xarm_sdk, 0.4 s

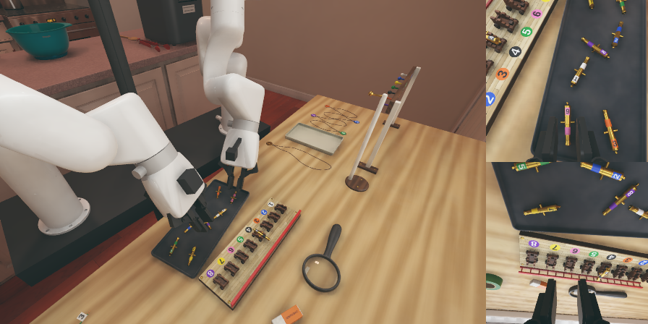R 426 -113 124, 44 17 -88, -37 93 0, 20. L 352 63 58, 28 -53 -80, -88 -47 0, 18. Camera 706 -270 545, -53 55 -65, 71 70 1
right.set_servo_cartesian([426.0, -113.1, 123.7, -179.8, 28.1, -158.0])
right.set_gripper_position(192)
left.set_servo_cartesian([352.2, 62.5, 58.0, -179.8, -37.1, -62.3])
left.set_gripper_position(169)

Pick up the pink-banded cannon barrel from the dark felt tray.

right.set_servo_cartesian([426.1, -112.9, 123.8, -179.8, 28.1, -158.0])
left.set_servo_cartesian([351.0, 62.8, 50.0, -179.9, -37.0, -61.8])
